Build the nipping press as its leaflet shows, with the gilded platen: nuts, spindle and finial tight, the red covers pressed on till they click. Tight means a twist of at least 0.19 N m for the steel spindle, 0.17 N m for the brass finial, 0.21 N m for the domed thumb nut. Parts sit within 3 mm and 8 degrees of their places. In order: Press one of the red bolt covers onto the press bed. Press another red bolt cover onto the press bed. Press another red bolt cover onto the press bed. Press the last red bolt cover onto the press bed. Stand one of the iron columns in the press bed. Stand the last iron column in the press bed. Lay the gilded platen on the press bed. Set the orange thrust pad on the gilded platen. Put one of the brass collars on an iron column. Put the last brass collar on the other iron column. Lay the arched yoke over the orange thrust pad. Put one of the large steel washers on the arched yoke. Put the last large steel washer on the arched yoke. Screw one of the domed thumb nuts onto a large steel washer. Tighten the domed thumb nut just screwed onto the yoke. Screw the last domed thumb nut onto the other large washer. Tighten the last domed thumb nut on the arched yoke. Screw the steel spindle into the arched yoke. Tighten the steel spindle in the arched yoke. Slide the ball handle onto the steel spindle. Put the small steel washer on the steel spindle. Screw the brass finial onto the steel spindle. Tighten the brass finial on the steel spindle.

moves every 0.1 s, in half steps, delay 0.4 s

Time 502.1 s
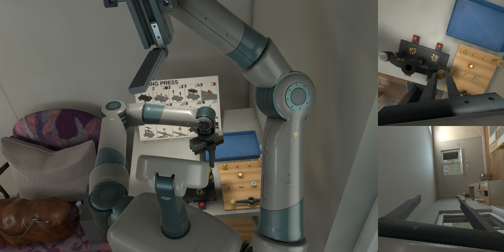C541 R473553352484491402522597488128e543617403 L499780501500600499589500546025e415709508

hold
hold
hold
hold
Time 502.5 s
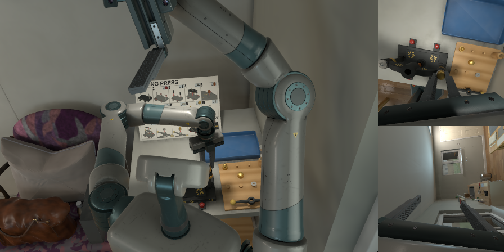C541 R473553352484491402522597488128e542617403 L499780501500600499593500535025e415709508

hold
L499498496500504500511
hold
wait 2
L502490500500498500500
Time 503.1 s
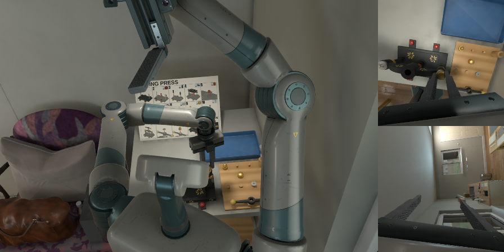C541 R473553352484491402522597488128e543617403 L499780501500600499594500534025e415709508

L504474499502492502500
L517460502502474502500
L539456510502444500500
L562468519500414500500e563480506
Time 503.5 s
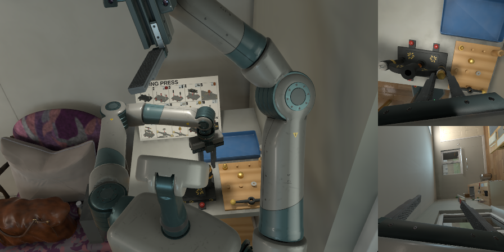C541 R473553352484492402522597488128e543617403 L499780501500600499595500532036e415709508

L582492529500392500500
L593520532500378500500
L596540534502372500500
L593556530502370500500
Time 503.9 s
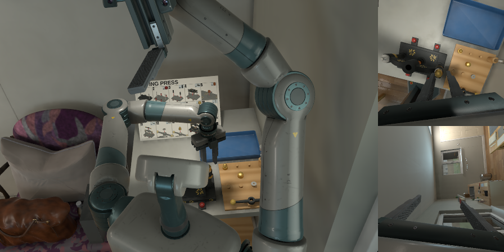C541 R473553352484492402522597488128e543617403 L504774503500600500584500555036e420706508

L587568530502370500500
L582576527502370500500
L575584524502370500500
L564588520502378500500
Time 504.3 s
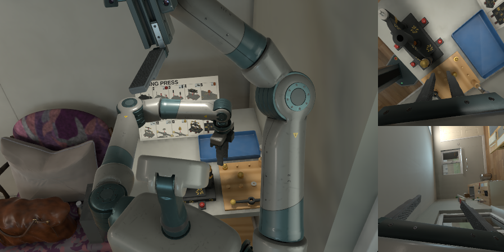C541 R474553352485492402522597488128e542617403 L517778508499600499539501592036e431707509

L549586516504396499500
L533576511504422499500
L520562506504454499500
L511544502
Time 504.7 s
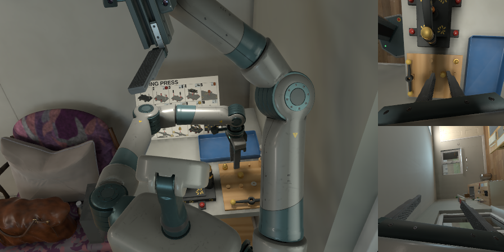C541 R473553352485492402522597488128e542617403 L530790512499600498469501595036e444715507

L506524499
hold
hold
hold
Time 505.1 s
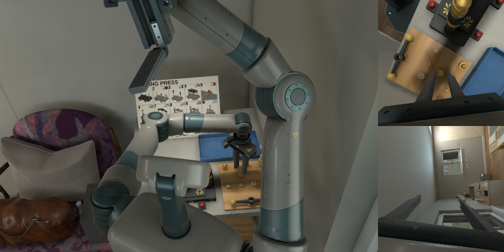C541 R473553352484492402522597488128e542617403 L535802515499600499433500575036e451723505

hold
L500506498
L498512498
L498520498
L500522498
